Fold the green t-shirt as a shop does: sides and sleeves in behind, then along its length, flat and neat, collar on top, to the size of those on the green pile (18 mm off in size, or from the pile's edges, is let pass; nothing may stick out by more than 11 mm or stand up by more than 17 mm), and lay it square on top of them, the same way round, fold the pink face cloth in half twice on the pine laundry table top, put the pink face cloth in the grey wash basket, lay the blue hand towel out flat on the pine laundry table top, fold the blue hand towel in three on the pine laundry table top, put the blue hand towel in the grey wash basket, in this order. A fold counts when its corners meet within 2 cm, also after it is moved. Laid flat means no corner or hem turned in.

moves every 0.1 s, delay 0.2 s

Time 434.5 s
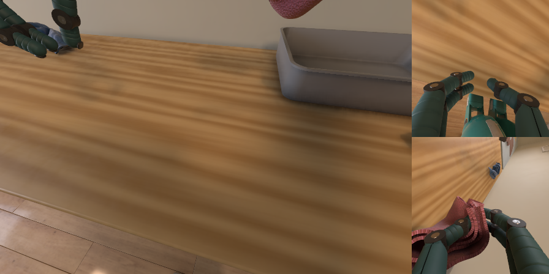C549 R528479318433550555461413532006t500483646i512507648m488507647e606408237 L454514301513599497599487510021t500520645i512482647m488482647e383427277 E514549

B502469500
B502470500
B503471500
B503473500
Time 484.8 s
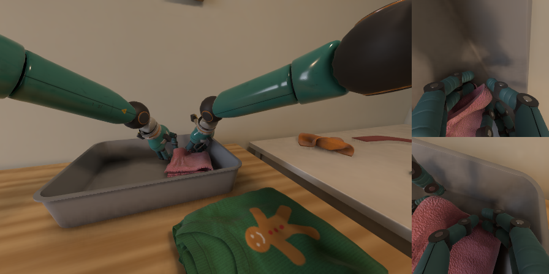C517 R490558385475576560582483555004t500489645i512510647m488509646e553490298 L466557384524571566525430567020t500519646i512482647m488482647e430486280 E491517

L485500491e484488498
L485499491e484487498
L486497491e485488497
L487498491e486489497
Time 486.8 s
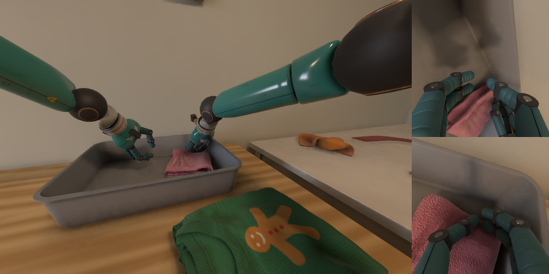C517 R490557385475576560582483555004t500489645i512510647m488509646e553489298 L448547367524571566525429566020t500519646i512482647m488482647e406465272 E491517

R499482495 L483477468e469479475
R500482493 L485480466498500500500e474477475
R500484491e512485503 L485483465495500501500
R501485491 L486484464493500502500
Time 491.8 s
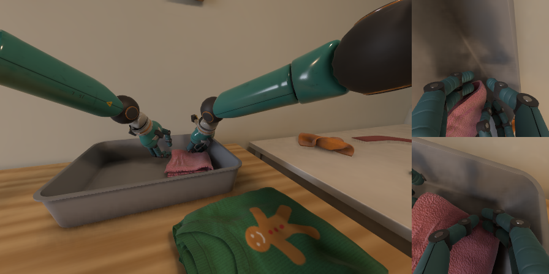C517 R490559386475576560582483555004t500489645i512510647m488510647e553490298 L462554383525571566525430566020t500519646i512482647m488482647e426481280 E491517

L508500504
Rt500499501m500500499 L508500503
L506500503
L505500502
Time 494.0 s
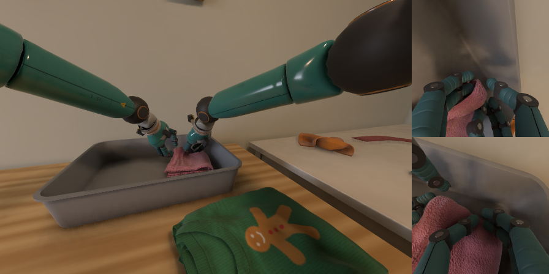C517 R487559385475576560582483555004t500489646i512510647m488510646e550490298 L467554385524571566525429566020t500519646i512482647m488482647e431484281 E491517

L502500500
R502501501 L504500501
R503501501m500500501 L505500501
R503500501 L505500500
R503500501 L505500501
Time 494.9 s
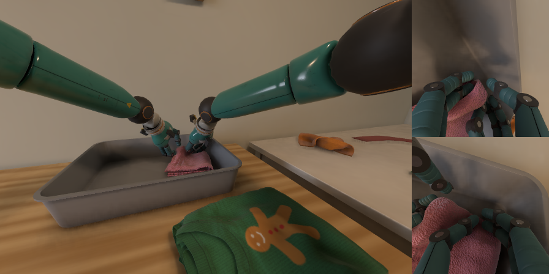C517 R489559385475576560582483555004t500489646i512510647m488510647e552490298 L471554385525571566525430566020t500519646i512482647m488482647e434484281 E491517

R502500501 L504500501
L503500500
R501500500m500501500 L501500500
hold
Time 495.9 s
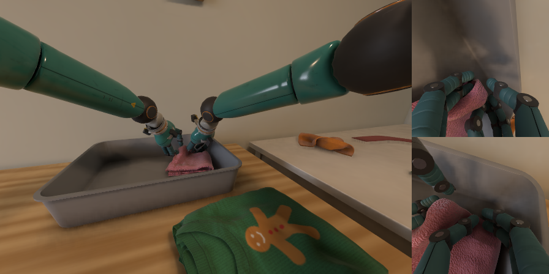C517 R490559386475576560582483555004t500489646i512510647m488510646e553490298 L472555385524571566525430566020t500519646i512482647m488482647e436485281 E491517

L500505500
L500505500
Rm500500501
Rm500500501
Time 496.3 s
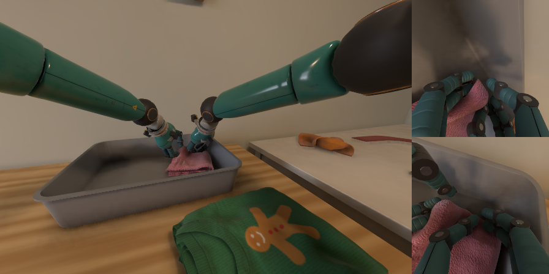C517 R490559386475576560582483555004t500489646i512510647m488510646e553490298 L472556386525571566525429566019t500519646i512482647m488483646e437487281 E491517

Rm500499500 Lm500497501
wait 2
R500498500 Lm500496501
R500495500
R500493500
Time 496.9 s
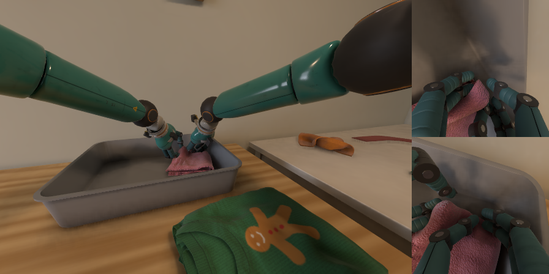C517 R490559386475576560582483555004t500489646i512510647m488510647e553490298 L472557385525571566525430567019t500519646i512482647m488484646e437487281 E491517

R499493500 Lm500496502
R496496499 Lm500495502
R493499499
R492500498
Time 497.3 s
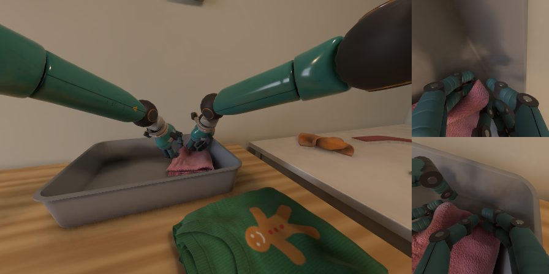C517 R490556386475576560582483555004t500489646i512510647m488510647e553489298 L472557386525571566525430567019t500519646i512482647m488483646e437487281 E491517

R493500498
R496502499
R498505500
R499507500
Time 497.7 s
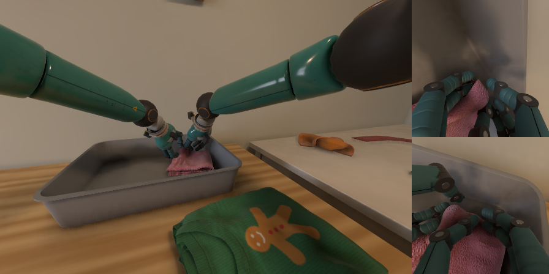C517 R487556385475576560582483555004t500489646i512510647m488510647e551489298 L472557386525571566525430567020t500519646i512482647m488482647e437487281 E491517

R500506500
R500504500 Lm500495501
hold
Rm500501500
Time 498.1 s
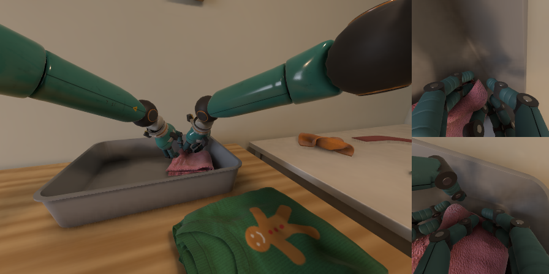C517 R487558385475576560582483555004t500489646i512510647m488509647e550491298 L472557386525571566525430567020t500519646i512482647m488482647e437487281 E491517

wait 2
R502500501t500500499
R503500501
R503501501
R504501502
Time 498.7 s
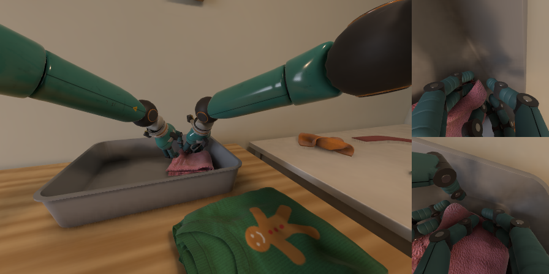C517 R487559385475576560582483555004t500489645i512510647m488510646e551491298 L472557386525571566525430566020t500519646i512482647m488482647e437487281 E491517

R504500502
R504500501t500500501
R503500501
R503500501
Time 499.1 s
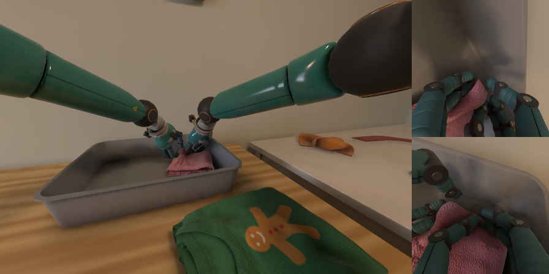C517 R489559385475576560582483555004t500489645i512510647m488510646e552491298 L472557386525571566525430566020t500519646i512482647m488482647e437487281 E491517

hold
hold
hold
R501501501
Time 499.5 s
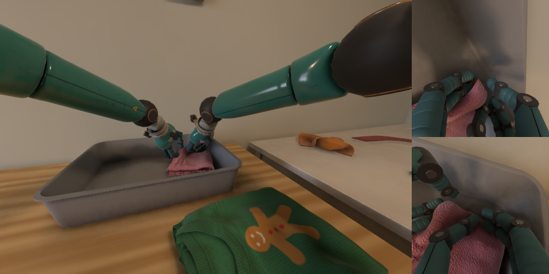C517 R490559385475576560582483555004t500489646i512510647m488510646e552491298 L472557386525571566525430566020t500519646i512482647m488482647e437487281 E491517

R502501501
R503500501m500501501
R504500502
R504500502e503497500
R504500501e503497500
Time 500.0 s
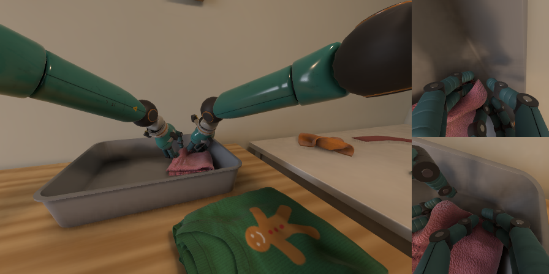C517 R491559386475576560582483555004t500489646i512510647m488510647e553491298 L472557386525571566525430566020t500519646i512482647m488482647e437487281 E491517

R503500501e503498500
R504501501e503499500
Re502500500
Rm500501500
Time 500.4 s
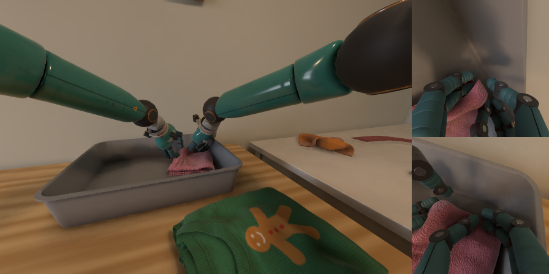C517 R492559386475576560582483555004t500489646i512510647m488510647e554490298 L472557385525571566525430567020t500519646i512482647m488482647e437487281 E491517

Lm500497501
hold
Rm500501500
Lm500498500
R500499500
R500497500
R499494500
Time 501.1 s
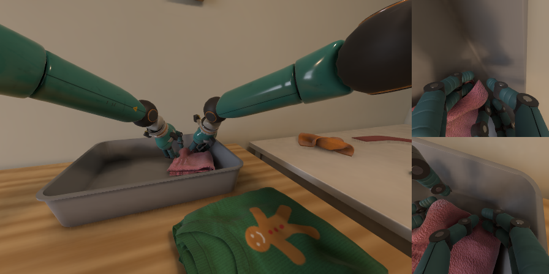C517 R492559386475576560582483555004t500489646i512510647m488510647e554490298 L472557386525571566525430567020t500519646i512482647m488481647e437487281 E491517

R498493500
R497493499 Lm500498501
R495496498
R492498498
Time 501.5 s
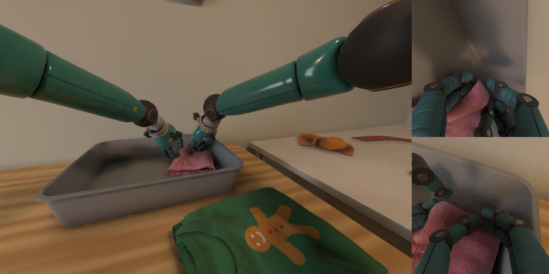C517 R492556386475576560582483555004t500489646i512510647m488510647e555488299 L472557386524571566525430567020t500519646i512482647m488481646e437487281 E491517

R489500498
R489500498 Lm500499501
R491500497
R495502499
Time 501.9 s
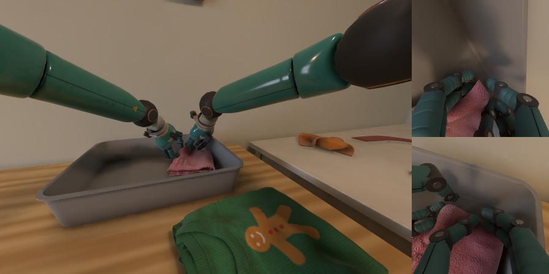C517 R488555385475576560582483555004t500489646i512510647m488510647e552489298 L472557386524571566525430567020t500519646i512482647m488481647e437487281 E491517

R497506500
R498509500
R498508500
R499505500 Lm500499500
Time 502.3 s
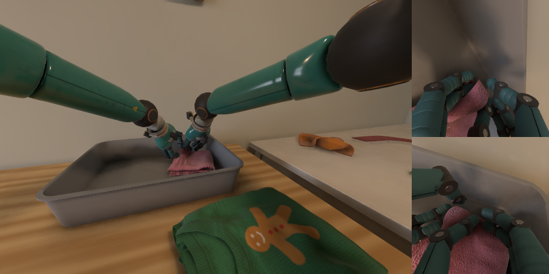C517 R486557385475576560582483555004t500489646i512510647m488510647e549490298 L472557386524571566525430567020t500519646i512482647m488482647e437487281 E491517

R500503500m500499500
hold
R500501500
hold
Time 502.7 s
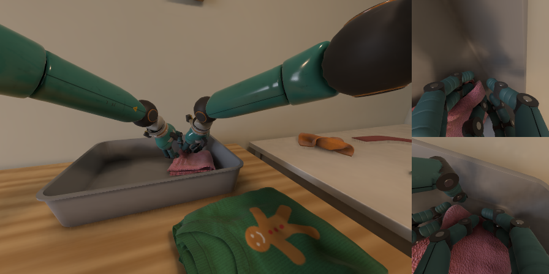C517 R486559385475576560582483555003t500489645i512510647m488510646e549491297 L472557386524571566525430567020t500519646i512482647m488482647e437487281 E491517

hold
Rt500499499m500500499
R500501500
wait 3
Ri500498499
R501501501t500503499i500496498m500498499 Lm500498500
R503501501t500506498i500493498m500495499
R504500501i500494498
R504500502t500505498m500496499
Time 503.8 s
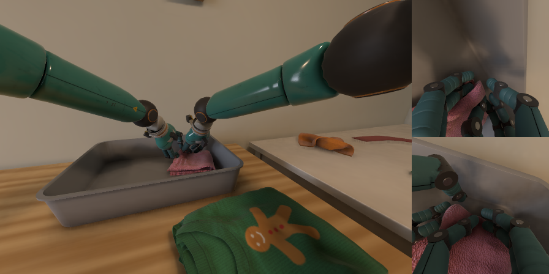C517 R486559385475576560582483555001t500490644i512508646m488509646e549491297 L472557386524571566525430567020t500519646i512482647m488482647e437487281 E491517

R503500501t500502500
R503500501t500500501i500499500m500500501 Lm500499500
R503500501t500498501i500500501m500501501
Ri500501501m500502501
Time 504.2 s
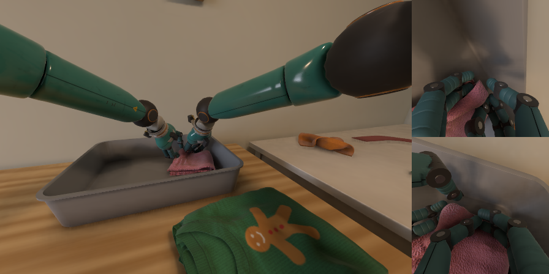C517 R488559385475576560582483555000t500494643i512504645m488505645e550491297 L472557386524571566525430566020t500519646i512482647m488482646e437487281 E491517

Rt500499501
Rt500499501
Lm500498501
hold
R500499500m500501501
R500497500
R500494501
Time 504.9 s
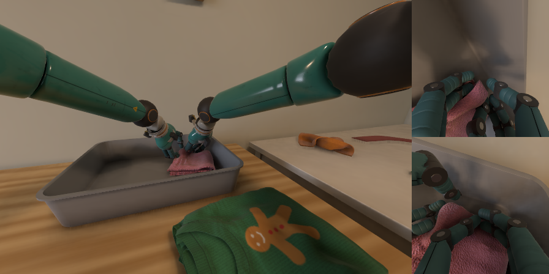C517 R488559385475576560582483555000t500492645i512505646m488507646e551491298 L472557386524571566525430566020t500519646i512482647m488482646e437487281 E491517

R500492501t500499500 Lm500499501
R499492500
R499492501t500497501i500505501m500503500
R497492503
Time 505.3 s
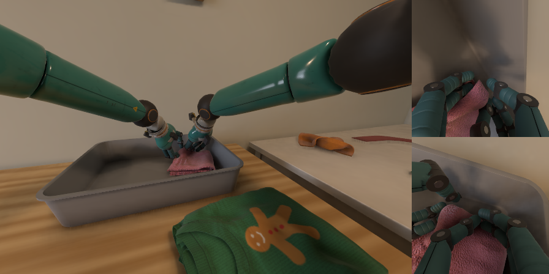C517 R488556386475576560582483555000t500491645i512505646m488507647e552489298 L472557386524571566525430567020t500519646i512482647m488482647e437487281 E491517

R495493505m500502500
R493495507t500499500
R493496507
R494499506
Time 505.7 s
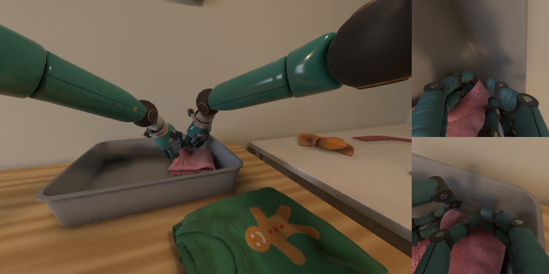C517 R487553387475576560582483555003t500489646i512510647m488510646e548488298 L472557386524571566525430567020t500519646i512482647m488482647e437487281 E491517

R495502504
R497507502
R498509501
R500510501 Lm500498500
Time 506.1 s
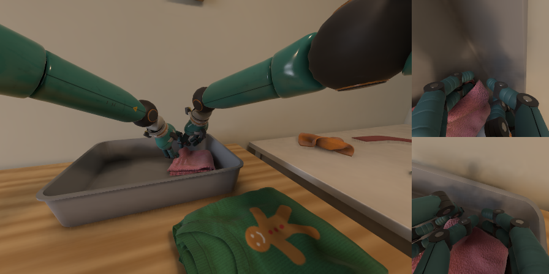C517 R484554389475576560582483555004t500489645i512510647m488510646e542490296 L472557386524571566525430567020t500519646i512482647m488482647e437487281 E491517

R500508500
R501507500
R500504501
hold
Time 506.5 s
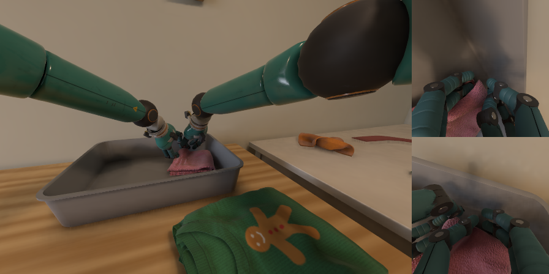C517 R484557389475576560582483555004t500489645i512510647m488510646e539492295 L472557386524571566525430567020t500519646i512482647m488482647e437487281 E491517

R500501500
hold
Lm500499500
hold
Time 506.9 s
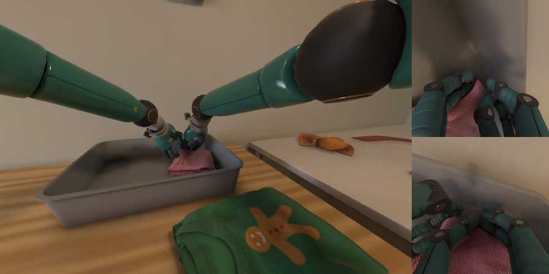C517 R484558390475576560582483555004t500489645i512510647m488510646e538493294 L472557386524571566525430567020t500519646i512482647m488482647e437487281 E491517

hold
R501501500
R503503500
R504504501
R503503501 Lm500498501
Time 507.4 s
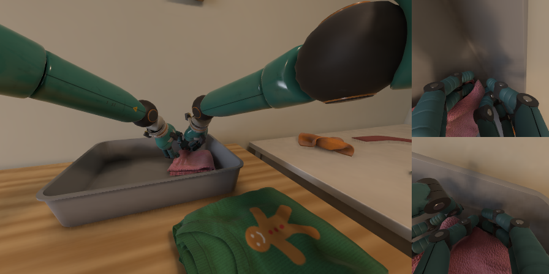C517 R485559390475576560582483555004t500489645i512510647m488510646e539493294 L472557386524571566525430567020t500519646i512482647m488482646e437487281 E491517

R503502500
R504501499
R505501500
R505501500
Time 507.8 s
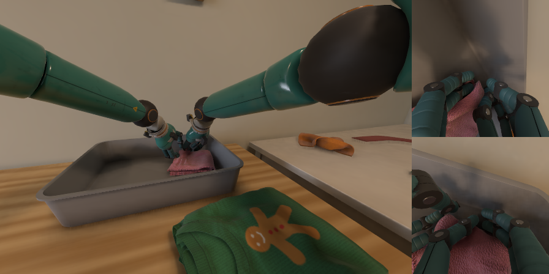C517 R486559390475576560582483555004t500489645i512510647m488510646e541493295 L472557386525571566525430566020t500519646i512482647m488482647e437487281 E491517

R505501500
R505501500e508496502
R506500500e508496502
R504499500e507498501
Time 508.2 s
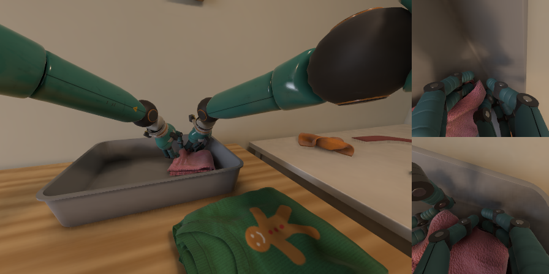C517 R488560390475576560582483555004t500489645i512510647m488510646e544493296 L472557386525571566525430567020t500519646i512482647m488482647e437487281 E491517

R503501499e505500501
Re503500500
hold
hold
